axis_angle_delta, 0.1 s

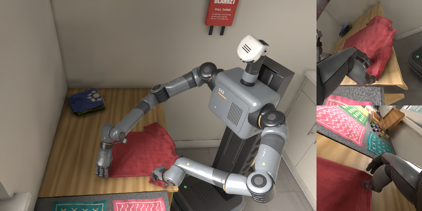R 713 -169 30, 0 1 -100, 67 74 0, 34, tips 17 22 123, 26 72 125, 6 72 124, -15 72 121. L 483 18 30, -1 1 -100, 0 100 1, 34, tips 17 -21 123, 26 -72 125, 6 -72 125, -15 -72 121. Base. Camera 944 582 1156, -43 -63 -65, -86 51 8

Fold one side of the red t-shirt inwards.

right position: 0.0 -0.1 -1.2; rotation: -0.82 -0.57 0.08 0.1; gripper: 3.4; thumb: 0.0 -0.1 0.0; index: 0.0 0.1 0.0; middle: 0.0 0.0 0.0; ring: 0.0 0.0 0.0
left position: -0.1 -0.1 -1.2; rotation: -0.66 -0.72 0.22 0.1; gripper: 3.4; thumb: 0.0 0.1 0.1; index: 0.0 -0.1 0.0; middle: 0.0 0.0 0.0; ring: 0.0 0.0 0.0
base: 0.0 0.0 0.0
